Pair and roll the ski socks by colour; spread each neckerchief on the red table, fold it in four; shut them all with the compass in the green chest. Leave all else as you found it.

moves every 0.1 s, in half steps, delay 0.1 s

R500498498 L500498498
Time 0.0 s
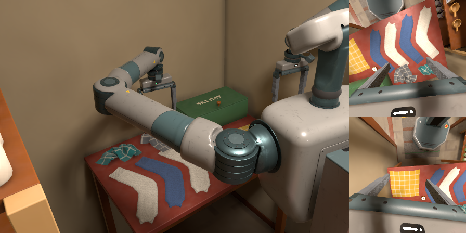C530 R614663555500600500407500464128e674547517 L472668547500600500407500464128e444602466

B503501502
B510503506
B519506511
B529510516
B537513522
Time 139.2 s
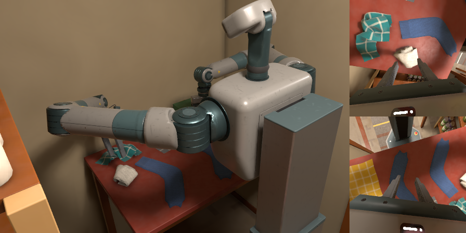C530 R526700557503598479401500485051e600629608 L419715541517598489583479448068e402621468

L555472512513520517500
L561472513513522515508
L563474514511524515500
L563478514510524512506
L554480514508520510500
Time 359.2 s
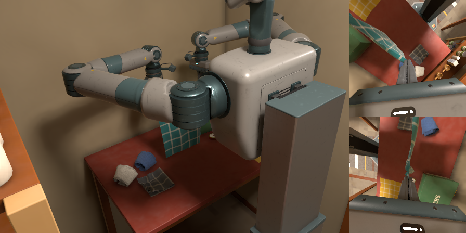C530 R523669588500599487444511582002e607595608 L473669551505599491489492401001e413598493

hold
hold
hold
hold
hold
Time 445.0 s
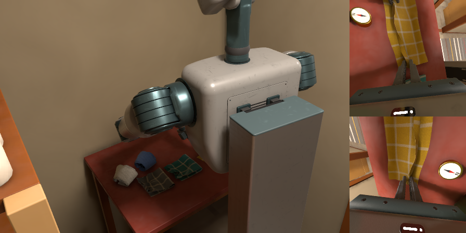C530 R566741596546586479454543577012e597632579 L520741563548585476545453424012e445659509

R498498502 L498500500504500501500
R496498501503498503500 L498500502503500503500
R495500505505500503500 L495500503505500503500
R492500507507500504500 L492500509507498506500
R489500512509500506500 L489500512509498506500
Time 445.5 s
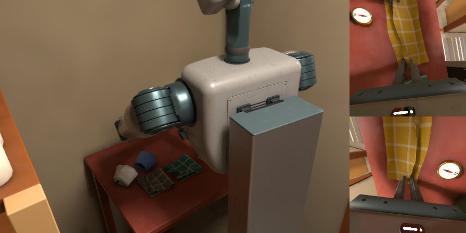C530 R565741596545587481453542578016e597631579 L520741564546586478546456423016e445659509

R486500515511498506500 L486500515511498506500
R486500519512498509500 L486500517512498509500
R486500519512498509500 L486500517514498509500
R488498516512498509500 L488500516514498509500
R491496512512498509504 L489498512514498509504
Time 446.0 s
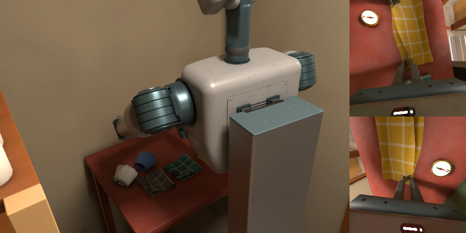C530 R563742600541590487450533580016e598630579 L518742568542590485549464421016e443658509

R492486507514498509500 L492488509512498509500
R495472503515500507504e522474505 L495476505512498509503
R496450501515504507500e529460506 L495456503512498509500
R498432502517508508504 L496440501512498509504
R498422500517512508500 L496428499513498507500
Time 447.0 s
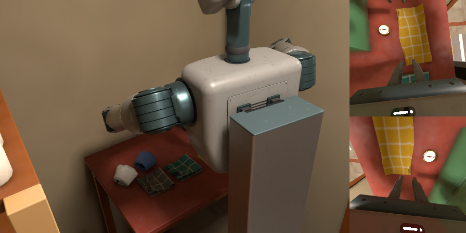C530 R561725602531595503455512588033e612617581 L516726570532595502555483418032e433648511

R503496495505524503500 L483466486503500505500
R504502493505528503503 L474468478
R506504491505532505500 L466470470501500506503
R508504490507534506500 L458472466501500506500
R509506488507538508500 L449474460498500508500
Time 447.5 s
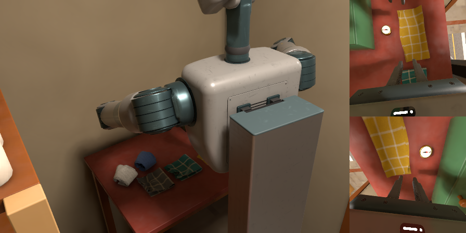C530 R562723602529596503472506596035e614617580 L512717568528596505555488418035e428644510

R511506486507540508504 L444474455498500508500
R514508485507542508500 L437476450498500508500
R514508485507544508500 L432476446498502508500
R512510484507546508500 L426478443496502509503
R514510485504548509503e524508491 L424478443496502509500
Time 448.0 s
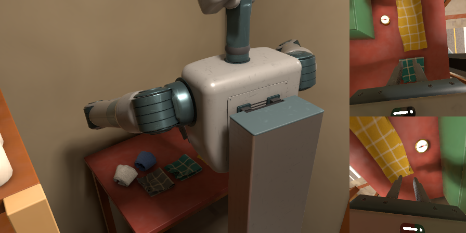C530 R564724600524597500500500600039e620619578 L501713559523597504556491418035e417640505

R516512483504548509500 L421480440496500511500e443470463
R516512483502548509500 L421482438496500511500
R516510481503548507500 L419482438494500511500
R514510481503548507500 L419482438494502509500
R516510483501548506500 L419482438494502509500
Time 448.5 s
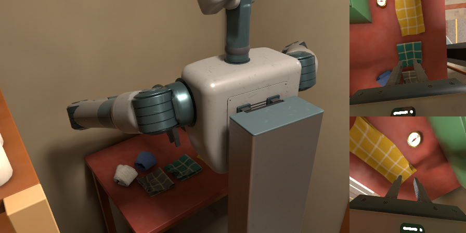C530 R567727597518598495534499594042e627620576 L485709547516599502556493418038e405634496

R516510483501546506503 L419484438496502509500
R516510483499544506500 L423484440496500509500
R516510485499542506500 L426486443496500509500
R514510485499540506500 L432486446494500509500
R513510486499538504500 L435488449494502509503
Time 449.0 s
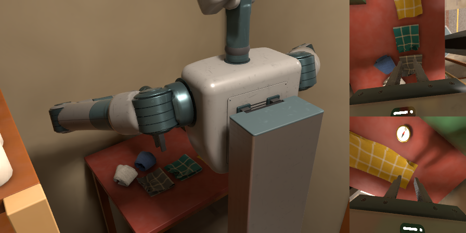C530 R571730594511599490562501578045e633622573 L469705535510600499556494417038e395629485

R511508488499534504500 L440488454496502507500
R511506488499532504503 L446490458496502507500e471476463
R511506488498526502500 L455490464
R508504490498522502500 L464490470497500505500
L478492481
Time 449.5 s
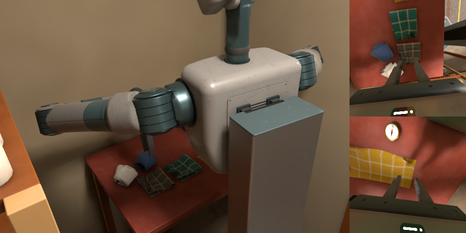C530 R573732592506599487580503560048e638624570 L457703526504600496555495417041e388625476

R501500496500508500500 L488496489
R500498498
hold
hold
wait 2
R500510500
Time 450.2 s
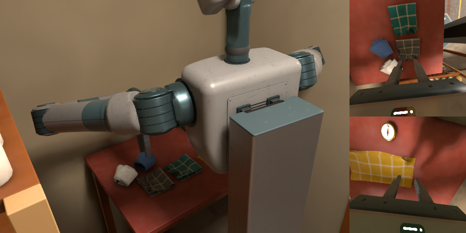C530 R574732591505599486583504555048e639624569 L454703524503600495556495417041e387624474

R500524502500500500497
R500536502
R499542504e478518506
R499540504
R502536502
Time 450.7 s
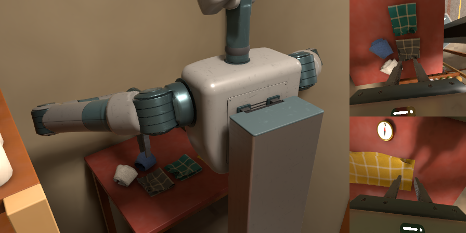C530 R574738592505599486583504555045e637627570 L454703524503600495556494417041e387624474

R500530500
R500522498
R500516498
R500512500
hold
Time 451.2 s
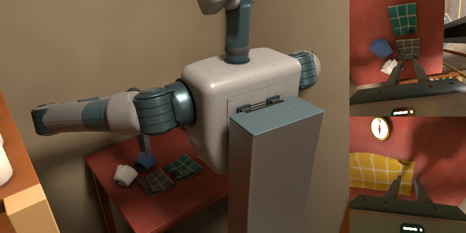C530 R574744592505599486583504555045e634630570 L454703524503600495556495417041e387624474

hold
hold
R497500495500500500497
R493500494500500502494
R491500492
R490500490500500502493
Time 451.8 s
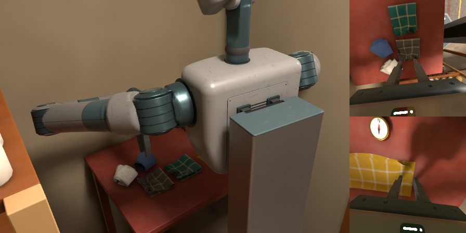C530 R574745592505599486583504555040e634630570 L454703524503600495556495417041e387624474

R490500490
R490500490500500500494
R491500492
R493500492500500500494
R495500493
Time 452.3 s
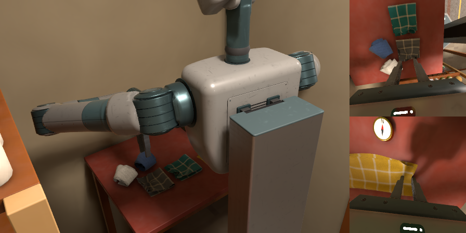C530 R572745591504599486583504555027e633631570 L454703524503600495556494417041e387624474

R495500493500500500494
R493500494
R493500494500500500494
R493500494
R495500495
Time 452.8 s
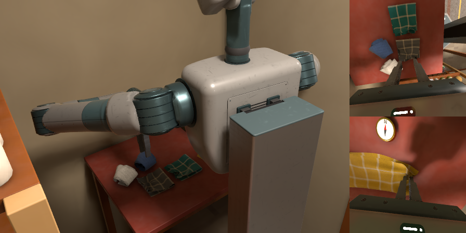C530 R570745590504599486583504555009e633631570 L454703524503600495556495417041e387624474

R497500495
hold
hold
R499500496500500500497
hold
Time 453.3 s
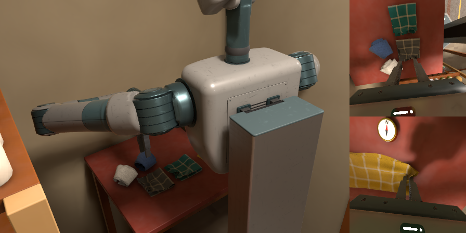C530 R570745590504599486583504555009e633631570 L454703524503600495556494417041e387624474

R500500498500500500504
R500500498500500500495
hold
hold
hold
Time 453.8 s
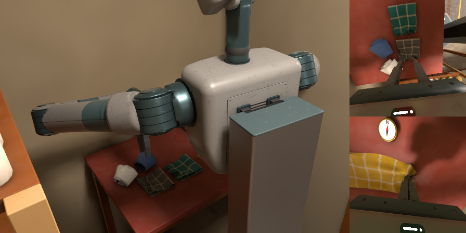C530 R570744590504599486583505555002e633631570 L454703524503600495556494417041e387624474

R500500498
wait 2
R499486496503500497500
R497474495506498493500
R493458494508498490500
R491452492509498488500
R486450489506500489500
R483452484506500489500
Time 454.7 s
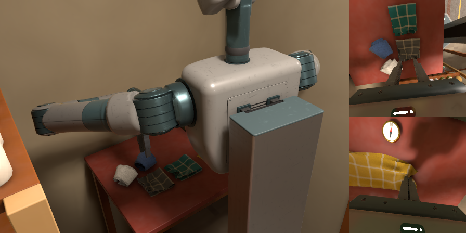C530 R569739589508599490583499556002e632629571 L454703524503600495556494417041e387624474

R478454481506500489500
R472456478506500489500
R469458475508500490500
R463462472506500491500e457488519
R460468469508498490500
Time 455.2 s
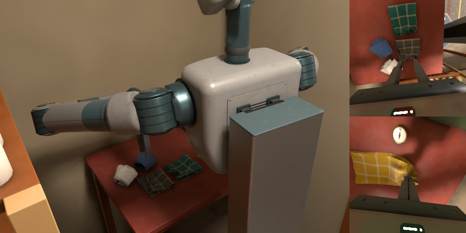C530 R564730586516599495583490556002e628625574 L454703524503600495556494417041e387624474

R458472468508498490500
R455478464509498488500
R453480463509500488500
R451484463509500488500
R449488460509498488500
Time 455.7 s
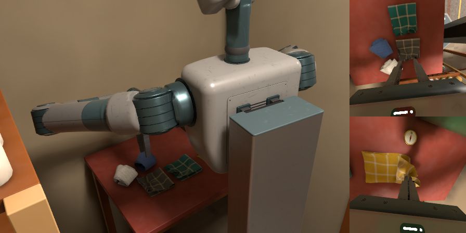C530 R555725579523597501581480555002e617625578 L454703524503600495556494417041e387623474

R447498460509498488500
R447508460509498488500
R447520460509500488500e407526504
R449528460509500488500
R451534461508500490500
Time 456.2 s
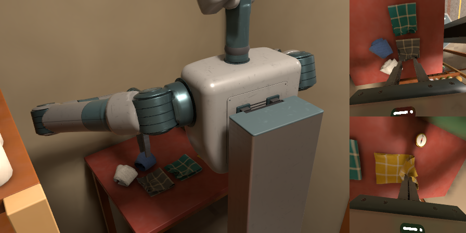C530 R544725571532595507578470555002e601629580 L454703524503600495556494417041e387623474

R455536464508498490500
R458536466508498491500
R461538471508498493500
R467538474508500493500
R470540477507500495500
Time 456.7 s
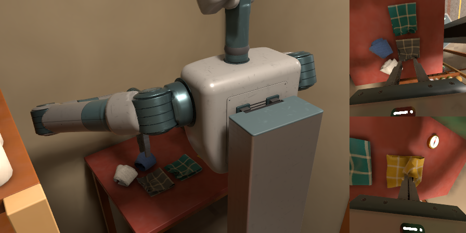C530 R535733564538591512575461553002e584636578 L454703524503600495556494417041e387623474

R476536478505500495500
R481530484505498495500
R488518487
hold
hold
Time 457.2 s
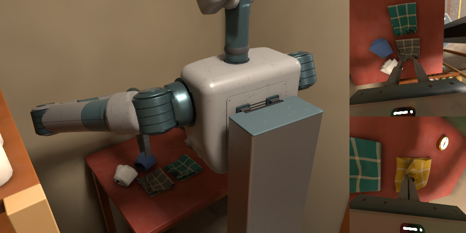C530 R530740560542589516573456552002e574643574 L454703524503600495556494417041e387623474

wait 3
R502500500
hold
hold
R502498500
hold
hold
R502498498500500502510
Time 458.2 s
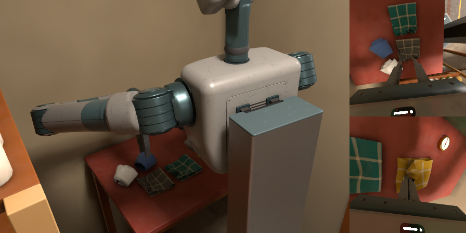C530 R529740560542589516573456552002e574643574 L454703524503600495556494417041e387623474

R500498498498500502514
R499498496497500503500
R495498495497500503500
R490500492497502505500
R483500486494502509500
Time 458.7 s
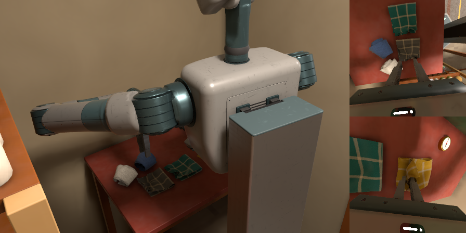C530 R529740560541590515574458553016e574643574 L454703524503600495556494417041e387623474

R476500480493502513500
R472500478490500516503
R474500480490500518503
R475496482488500518500
R485482486488502516500
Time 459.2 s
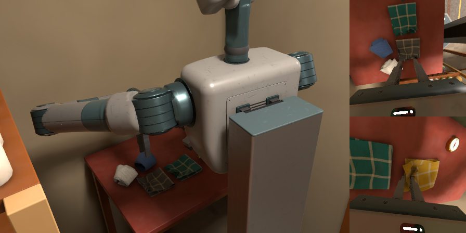C530 R524741556532594509578468554019e576643574 L454703524503600495556494417041e387623474

R490464490488502516507
R495436495490502516500
R498416498490500516504e544450524
R498410498491500514500
R501420496492500510500
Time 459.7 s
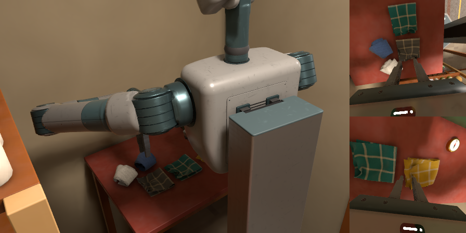C530 R521732555522598503581480555030e584639576 L454703524503600495556494417041e387623474

R501446496
R500470498
hold
hold
hold
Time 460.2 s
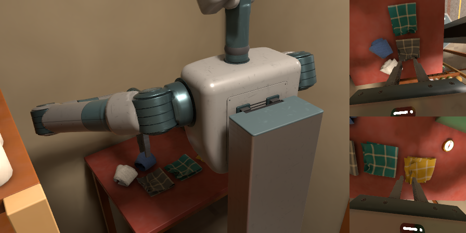C530 R521722555517598499582486556030e588633579 L454703524503600495556494417041e387623474

hold
R503506505503510505500
R503512513505522507503
R503518523506534511500
R502522529505542513504
R503524533507546516500
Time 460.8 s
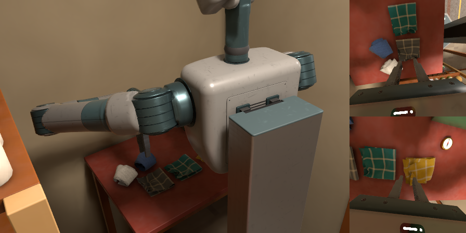C530 R521723557514599499587488548033e591634579 L454703524503600495556494417041e387623474

R505528534507548516500
R503526533505544515500
R502528529503540513500
R501528523502532511500
R503530515502524509500
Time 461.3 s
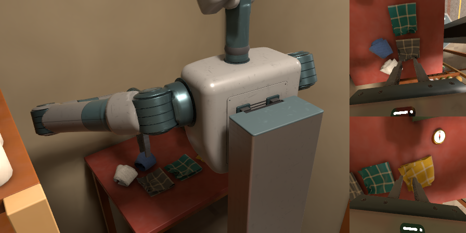C530 R522728563505600499598495520034e600639576 L454703524503600495556494417041e387623474

R502530509e508514493
R502530502
R500532500
R500532498
R500528498
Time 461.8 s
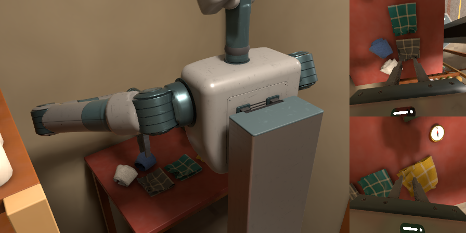C530 R522735566500600500600500507034e602642574 L454703524503600495556494417041e387623474

R500524498
hold
hold
hold
hold
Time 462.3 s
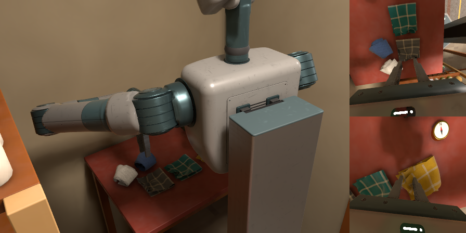C530 R522740566500600500600500507034e601645573 L454703524503600495556494417041e387623474

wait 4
R500498498500500500493
hold
hold
hold
R502498498500500500491
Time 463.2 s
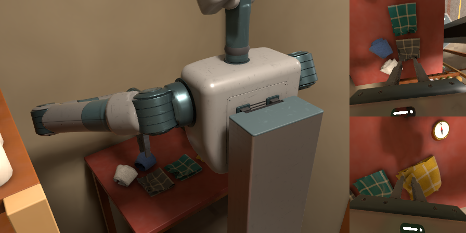C530 R521740566500600500600500507027e601645573 L454703524503600495556494417041e387623474

hold
hold
hold
R502498498500500500491
hold
hold
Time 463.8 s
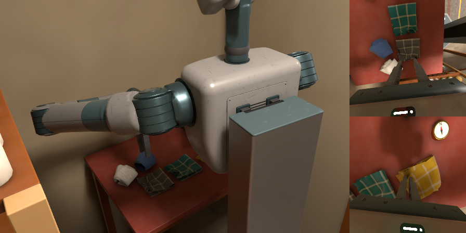C530 R522740566500600500600500507008e601645573 L454703524503600495556494417041e387623474

hold
R500498498500500500492
hold
hold
hold
hold
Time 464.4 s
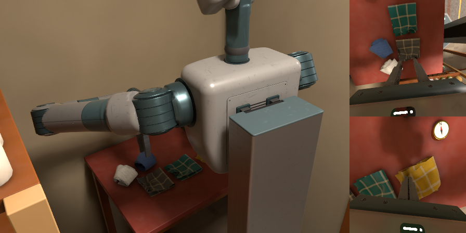C530 R522740566500600500600500507001e601645573 L454703524503600495556494417041e387623474

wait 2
R496500501500496498500
R489500502501492494500
R483500504501486488500
R478498507501482486500
R474498507499480484500
R476498507499482485500
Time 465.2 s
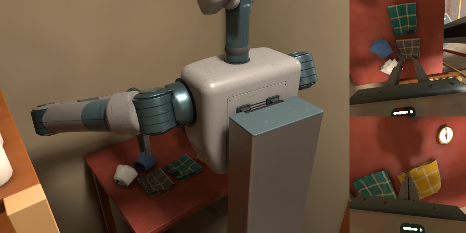C530 R519740567505600500599495513001e595644574 L454703524503600495556495417041e387623474

R478500506501486488500
R481500502500488492510
R485500501501492494507
R490502500500496498509
R490502498
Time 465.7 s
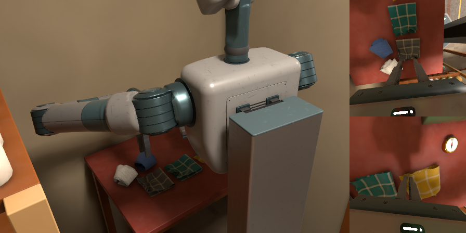C530 R515741568514599501596487524008e585644574 L454703524503600495556494417041e387623474

R492502498
R488502497
R486500499499500504500
R484498499501500506500
R484494499501500506505
